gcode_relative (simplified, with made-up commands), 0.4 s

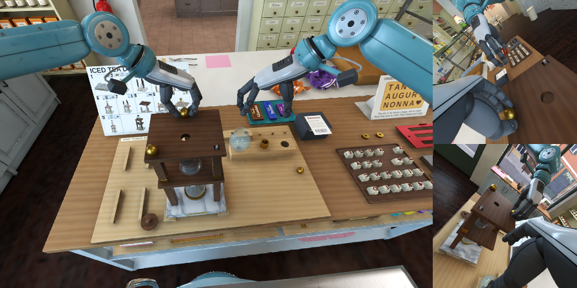R 466 -159 1122, 0 0 -100, 26 97 0, 90, tips 15 -7 124, 23 96 127, 7 100 125. L 502 40 1107, 1 -3 -100, -22 98 -3, 20, tips 15 -30 123, 24 -65 125, 6 -65 125. Base. Camera 119 -7 1438, 63 -6 -78, -10 -100 0

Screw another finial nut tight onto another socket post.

T1 G91 G1 X0.0 Y0.0 Z0.0 A0.0 B0.0 C0.0 S90.3
T2 G91 G1 X0.7 Y-0.4 Z0.1 A0.0 B0.0 C-10.5 S4.0
